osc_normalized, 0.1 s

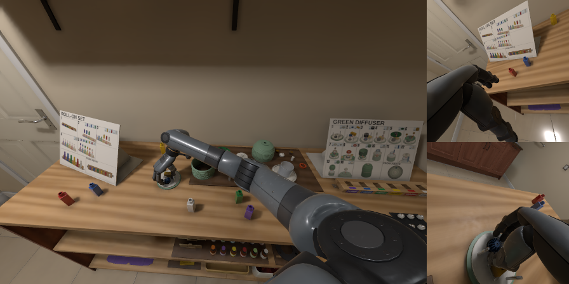R 624 -24 35, -1 0 -100, -17 99 0, 33, tips 16 22 123, 26 72 125, 6 71 124, -13 41 62. L 427 428 291, -1 1 -100, -100 0 1, 96, tips 17 13 122, 29 -106 123, 6 -107 125, -18 -107 121. Base. Head -25 38. Camera 128 -37 611, 71 -33 -62, -43 -90 0

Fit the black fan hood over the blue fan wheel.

[0.000, 0.000, 0.000, 0.000, 0.000, 0.000, 0.30, 0.000, 0.000, 0.000, 0.000, 0.000, 0.000, 0.000, 0.000, 0.000, 0.000, 0.000, 0.000, 0.000, 0.000, 0.000, 0.000, 0.000, 0.000, -1.00, 0.000, 0.000, 0.000, 0.000, 0.000, 0.000, 0.000, 0.000, 0.000, 0.000, 0.000, 0.000, 0.000, 0.000, 0.000, 0.000, 0.000]
